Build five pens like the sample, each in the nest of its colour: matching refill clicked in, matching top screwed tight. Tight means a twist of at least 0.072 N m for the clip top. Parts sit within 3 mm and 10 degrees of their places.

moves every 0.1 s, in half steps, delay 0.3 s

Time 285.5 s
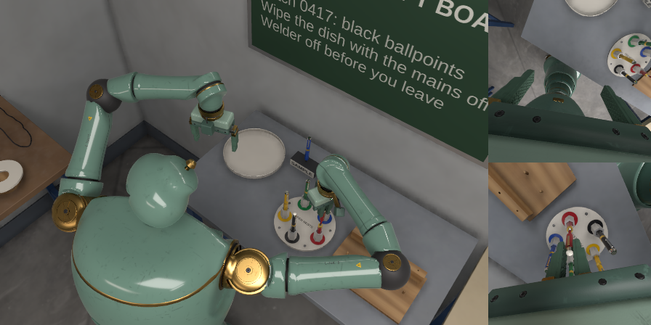C552 R550787420500600500409500458013e573734351 L471745455499600500593501463110e399700462

R501510498
R499520497
R498526499
R500526500
R500516500
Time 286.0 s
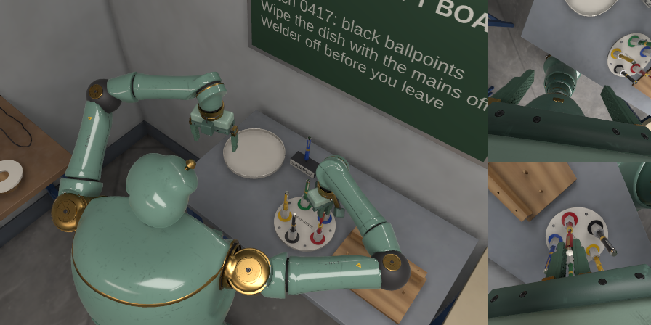C552 R550788420500600500409500458013e573734351 L471745455499600500593501463110e399700462

hold
hold
hold
R498502499
R501504498
R501506498
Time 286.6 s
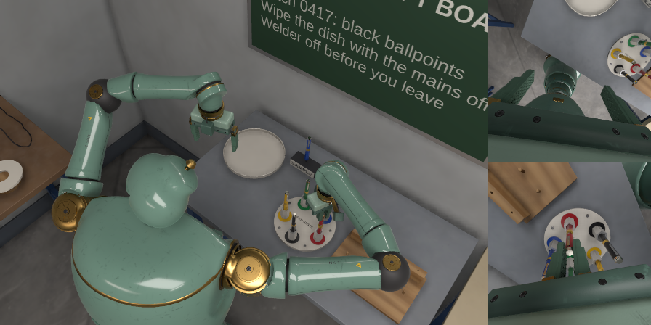C552 R550793420500600500409500458013e574735351 L471745455499600500593501463110e399700462

R500508500
R498508499
R498506499501506498500
R498504499500544500500
R501504498500586500500
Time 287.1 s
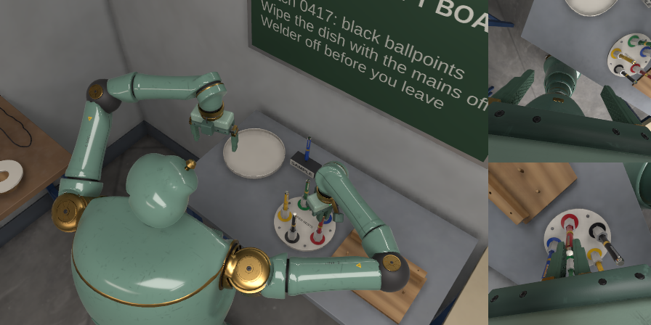C552 R551794420500600500409500458013e574736351 L471745455499600500593501463110e399700462

R501504498500608500500
R500504500500612500500
R500504500500612500500e499490502 Le500500500
R501504498500614500500
R501504498500612500500
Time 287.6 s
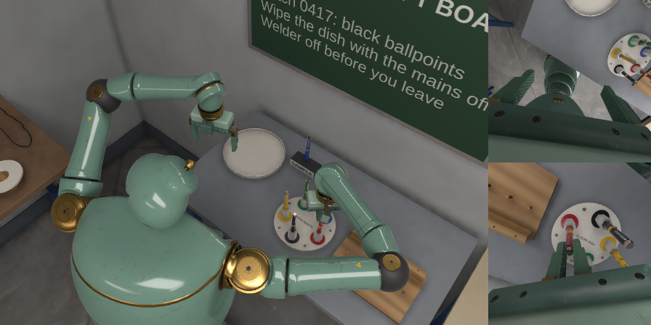C552 R550795420500600500400500508013e574736351 L471745455500600500593501463110e399700462

R501504498500612500500
R500504500500612500500
R500504500500614500500e499490502 Le500500500
R501504498500614500500
R501504498500614500500
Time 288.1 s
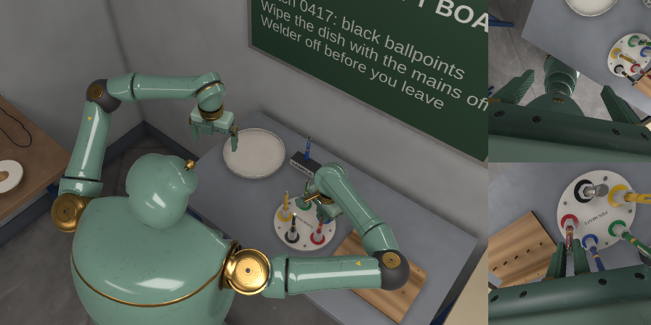C552 R550795420500600500454500589013e573734351 L471745455500600500593501463110e399700462

R501504498500614500500
R501504498500612500500
R501504498500612500500e496488503
R500504500500612500500
R500504500500612500500
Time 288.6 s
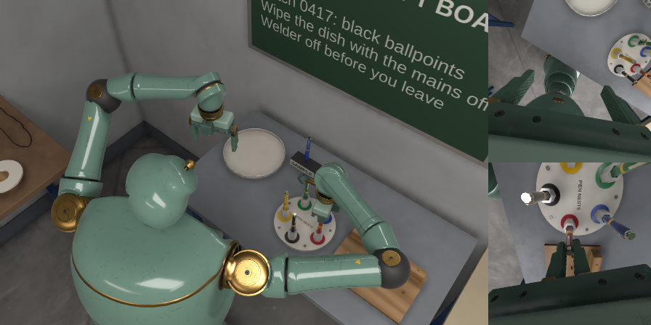C552 R550795420500600500553500585013e573732352 L471745455500600500593501463110e399700462

R501504498499612502500
R501504498499614502500
R501504498500614500500
R499504497500612500500e502508496
R501504498500604500510
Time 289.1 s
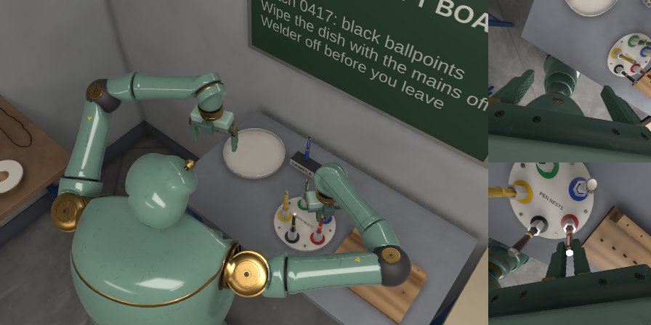C552 R550795420500600500600500500013e573730352 L471745455500600500593501463110e399700462

R500504500500566500500
R500500500500526500500
hold
R498498499500494500500
R500500500500456500500
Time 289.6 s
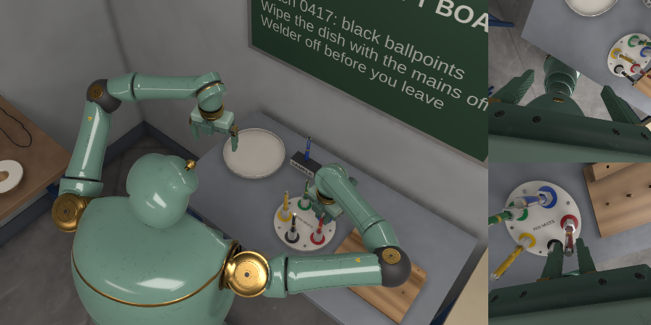C552 R551796420500600500563500422023e573730352 L471745455499600500593501463110e399700462

R500500500500416500500
R500498500500398500500
R498498499500392500500
R498500499500392500500
R500500500500392500500
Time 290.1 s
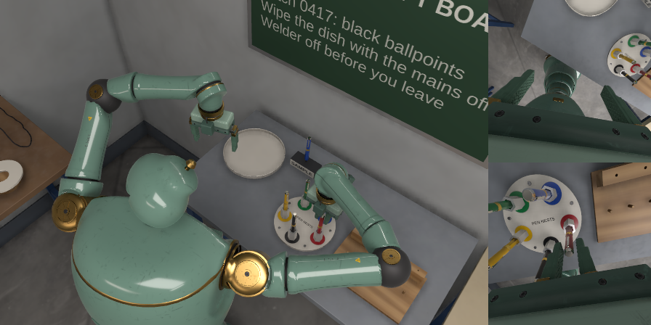C552 R551796420500600500582500443023e573731352 L471745455499600500593501463110e399700462

R500498500500394500500
R501498498500394500500
R499500497501394498500e503498499
R498500499501392498500
R500498500500394500500
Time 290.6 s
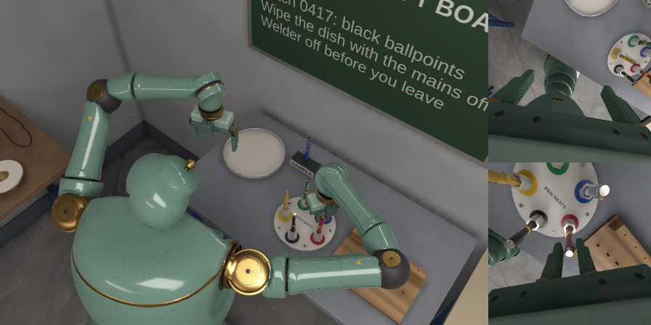C552 R550795420500600499593500537023e573734352 L471745455499600500593501463110e399700462

R501500498500392500500
R500500500500394500500
R498500499501392498500
R498500499501394498500
R500500500500394500500
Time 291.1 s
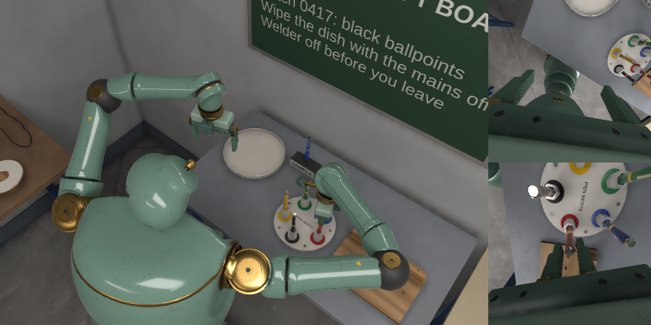C552 R551795420500600500522500598023e573735351 L471745455499600500593501463110e399700462

R500498500500394500500
R500498500500392500500e501500498
R498500499500392500500
R498498499501400498500
R499500497501438498500
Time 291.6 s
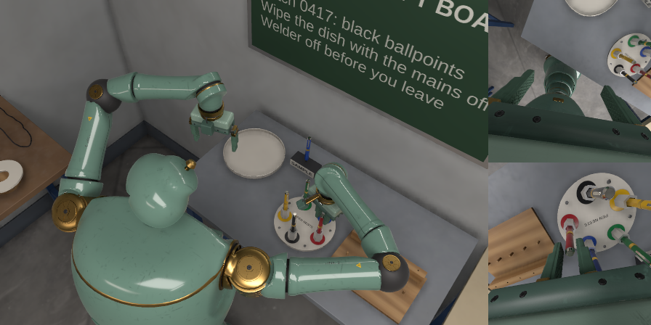C552 R551795420500600500431500573023e574737351 L471745455499600500593501463110e399700462

R500498500500476500500
hold
hold
hold
R499500497500502500478
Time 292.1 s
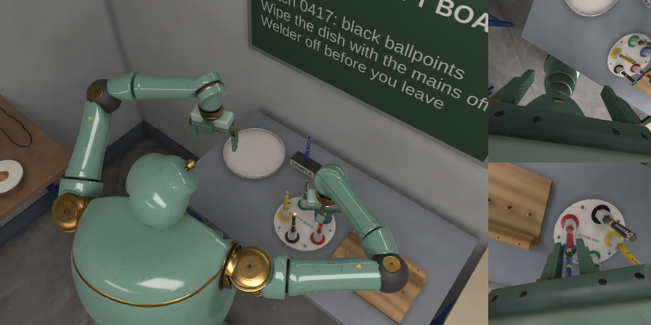C552 R550795420501600500401501512023e574738351 L471745455499600500593501463110e399700462

hold
R500500500500500500500
R500500500
R500500500500524500500
R500500500500566500500
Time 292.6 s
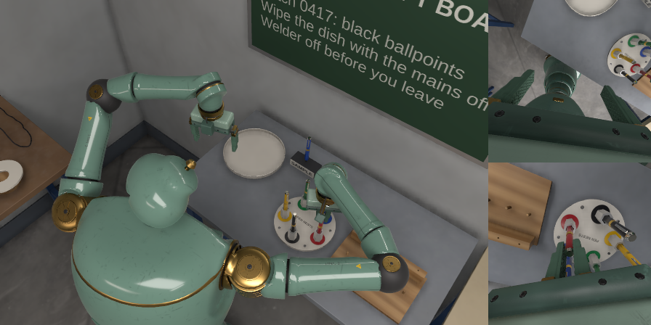C552 R550795420501600500401501513013e574738351 L471745455499600500593501463110e399700462

R498500499500594500500
R498500499500604500500
R500500500500606500500e501492498
R501500498500606500500
R501500498500606500500
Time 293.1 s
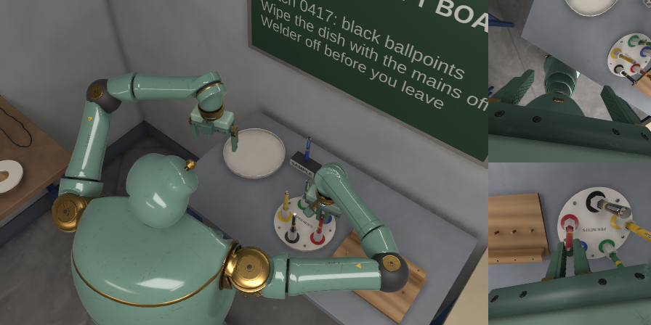C552 R550795420501600500420501559013e574737351 L471745455499600500593501463110e399700462

R500500500500606500500
R500500500500606500500e501488503
R500500500500606500500
R501500498500606500500
R501500498500608500500
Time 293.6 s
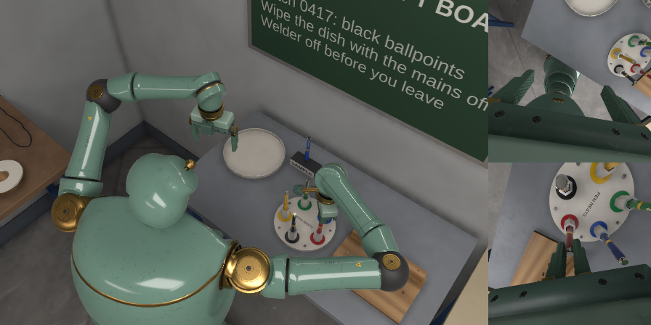C552 R550795420500600500505500600013e574736351 L471745455499600500593501463110e399700462

R501500498500608500500
R498500499500606500500
R498500499500606500500
R500500500500606500500e499488502 Le500500500
R501500498500608500500
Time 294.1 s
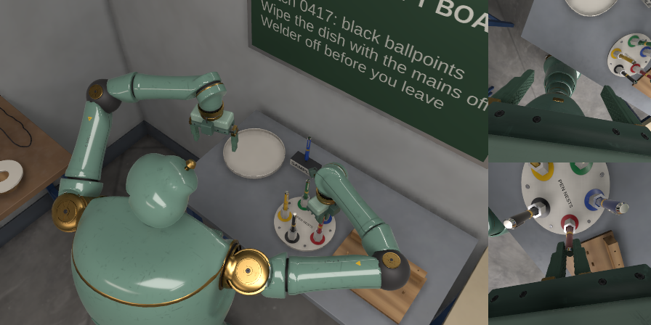C552 R550795420500600500586500552013e573734351 L471745455500600500593501463110e399700462

R501500498500608500500
R498500499500606500500
R500500500500606500500
R500500500500606500500
R500500500500608500500e498488499
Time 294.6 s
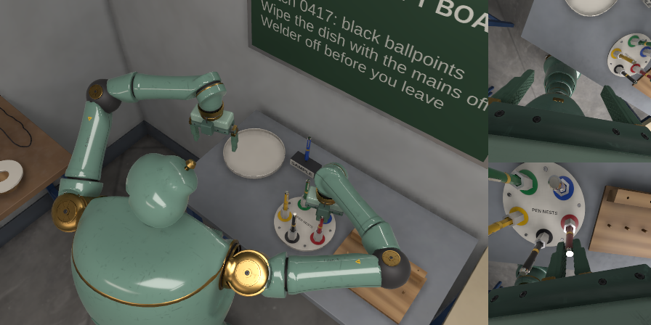C552 R550796420500600500590500457013e573732351 L471745455499600500593501463110e399700462

R498500499500608500500
R499500497500606500500e501502498
R501500498502582501500
R501500498502540501500
R500500500500512500500
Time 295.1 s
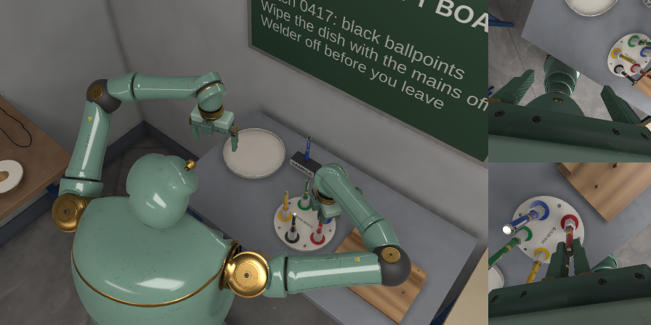C552 R550796420500600500515500401013e573730352 L471745455499600500593501463110e399700462

hold
hold
R498500499500498500510
hold
hold
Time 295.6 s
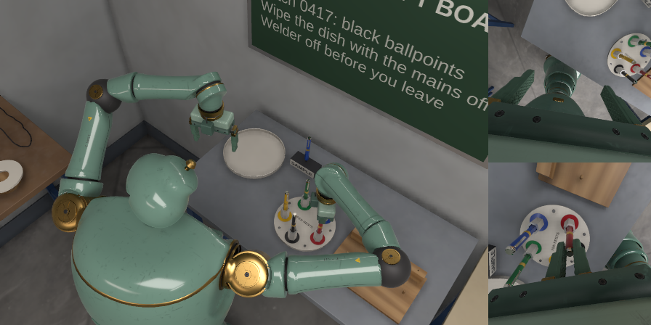C552 R550796420500600500487500401013e573731352 L471745455499600500593501463110e399700462

R500498500
R500498500500478500500
R500498500500436500500
R499500497500404500500
R499500497500394500500
R500498500501394498500
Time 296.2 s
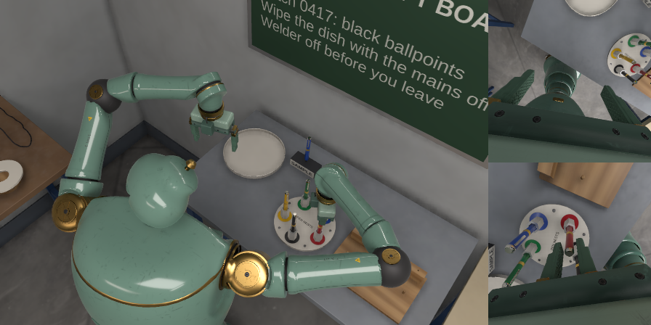C552 R550796420500600500493500400023e573731352 L471745455499600500593501463110e399700462

R500498500501392498500
R498500499500392500500e502504501
R498500499500394500500
R500498500500394500500
R501500498500392500500
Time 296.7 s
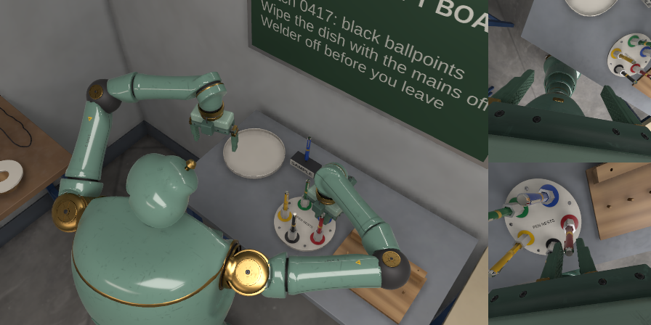C552 R550795420500600500576500435023e573733351 L471745455499600500593501463110e399700462

R501500498500392500500
R500500500501394498500e500500504
R498498499501394498500
R498498499500394500500
R500500500498394499500
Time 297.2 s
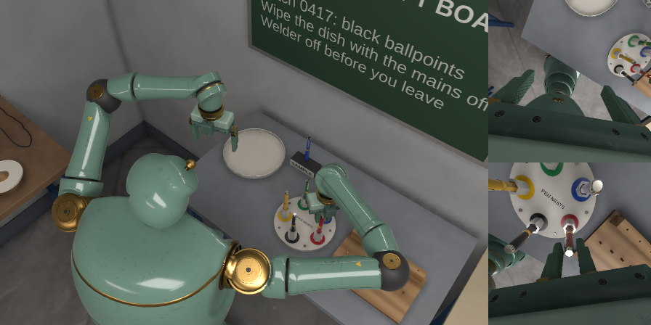C552 R551796420500600500596500527023e573735351 L471745455499600500593501463110e399700462

R500500500499392497500
R498500499501394498500
R499498497500394500500
R501498498500394500500
R500500500500394500500e500500500
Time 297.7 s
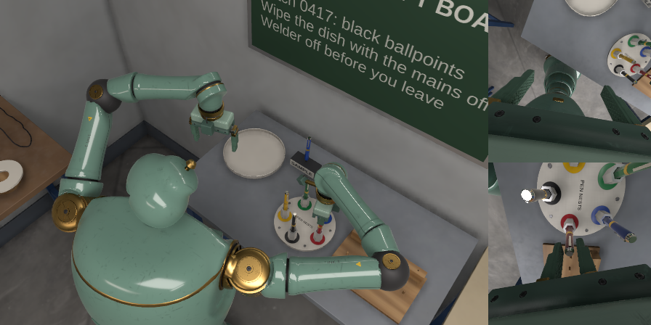C552 R550796420501600499531500595023e574736352 L471745455499600500593501463110e399700462

R500500500500394500500
R500498500500394500500
R498500499500394500500
R498500499500394500500
R500498500500394500500
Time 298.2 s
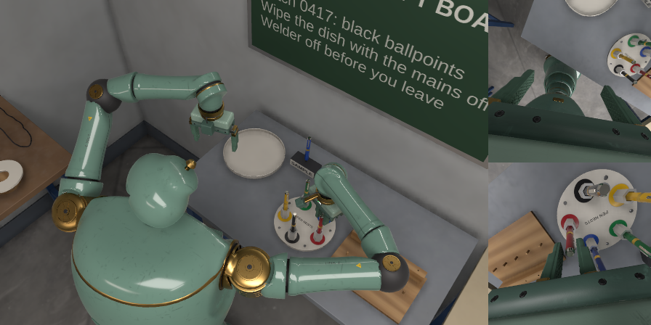C552 R551796420501600500438501578023e574737351 L471745455500600500593501463110e399700462

R500498500500394500500
R498500499500394500500e501500498
R498500499500392500500
R500498500502416501500
R501498498502458501500
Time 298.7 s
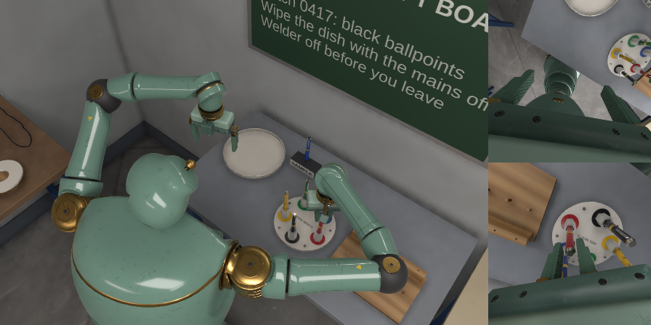C552 R551796420500600500400500492023e574739351 L471745455499600500593501463110e399700462

hold
R498500499
hold
R498500499500500500477
hold
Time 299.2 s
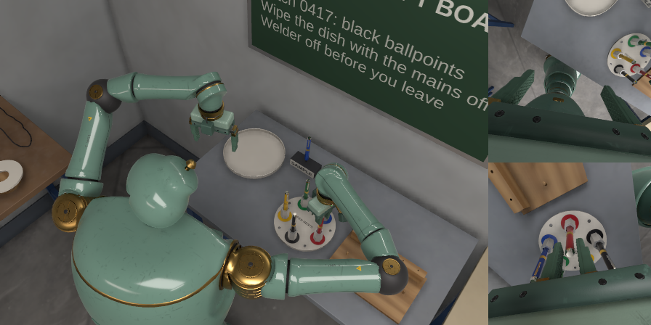C552 R551796420500600501421500439023e574740351 L471745455499600500593501463110e399700462

hold
hold
R500498500498524499500
R500498500498566499500
R500498500500596500500
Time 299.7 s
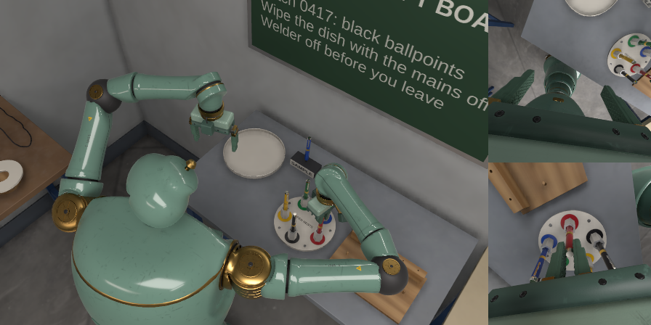C552 R550796420500600501421500439013e574740351 L471745455499600500593501463110e399700462

R501498498500606500500
R501498498500606500500
R498500499500606500500e500488500
R498500499500606500500
R500498500500606500500
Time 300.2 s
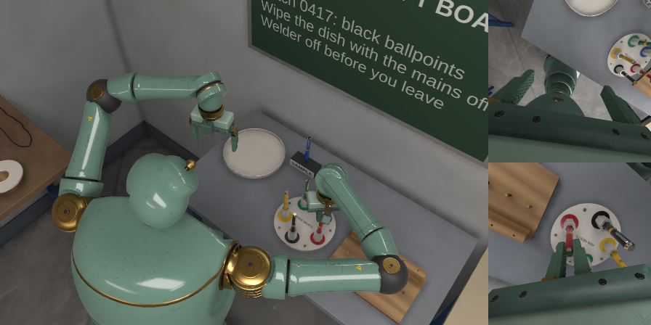C552 R550796420500600500400500504013e574739351 L471745455499600500593501463110e399700462

R500498500500608500500
R500498500500608500500
R499498497500608500500
R499498497500606500500
R500500500500608500500
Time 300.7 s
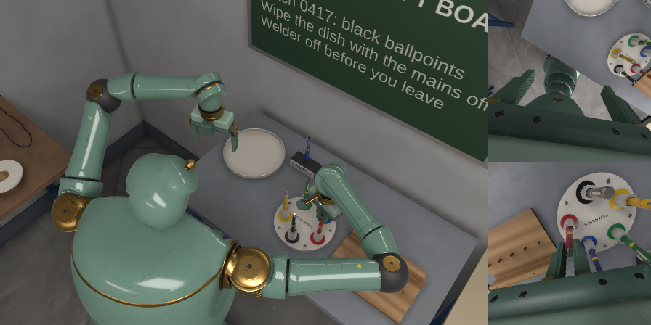C552 R550796420500600500448500586013e574737351 L471745455499600500593501463110e399700462

R500500500499608502500e500488504
R500498500500608500500
R498498499500608500500
R498498499500604500500
R501500498500606500500
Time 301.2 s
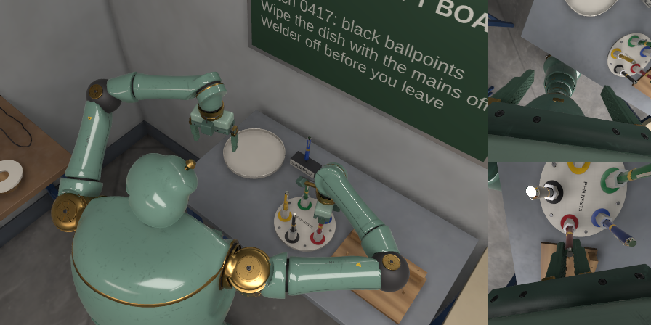C552 R551796420500600500543500590013e574736351 L471745455499600500593501463110e399700462

R501500498500608500500
R500498500500606500500
R500498500500606500500e499488502 Le498500499
R498500499500608500500
R498498499500608500500
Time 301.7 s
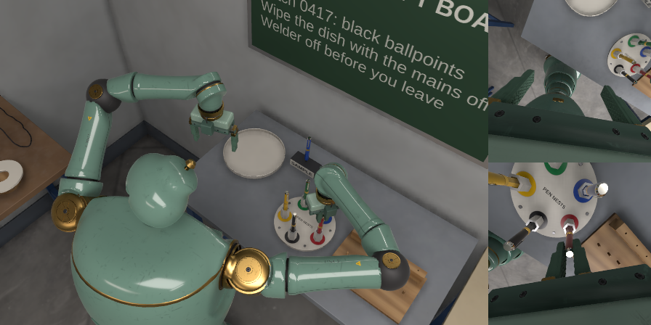C552 R550796420500600500599500515013e573735351 L471745455500600500593501463110e399700462

R500498500500606500500
R501498498502606501500
R499498497502608501500
R498498499500608500500
R500500500500608500500e497488501
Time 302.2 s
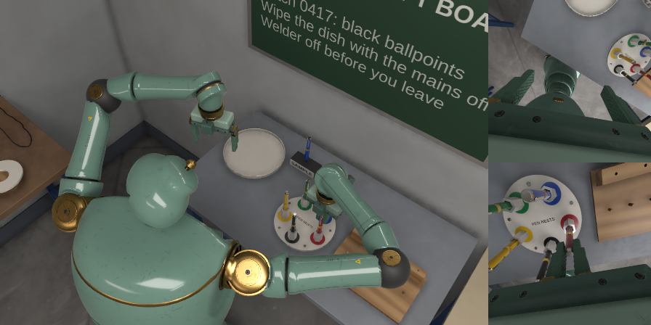C552 R550796420500600499568500427013e573733352 L471745455499600500593501463110e399700462

R500500500500582500500
R500498500500542500500
hold
hold
R498498499501500498500
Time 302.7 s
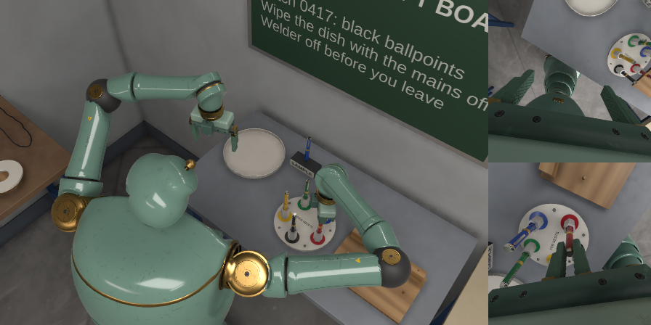C552 R550796420500600500489500401013e573731352 L471745455499600500593501463110e399699462

hold
hold
hold
R500498500500500500510
hold
